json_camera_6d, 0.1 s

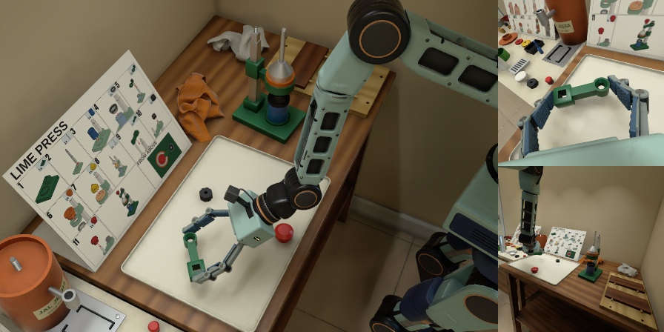R -116 187 1167, -79 52 33, -24 -76 60, 107. Base. Camera 1100, 1 -62 -78
{"arm": {"position": [-0.116, 0.187, 1.167], "rotation": [-0.562, -0.395, -0.727, -0.244, -0.760, 0.602], "gripper": 0.107}, "base": [0.000, 0.000, 0.000]}

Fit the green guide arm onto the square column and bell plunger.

{"arm": {"position": [-0.112, 0.149, 1.170], "rotation": [-0.577, -0.466, -0.671, -0.090, -0.780, 0.619], "gripper": 0.099}, "base": [0.000, 0.000, 0.000]}
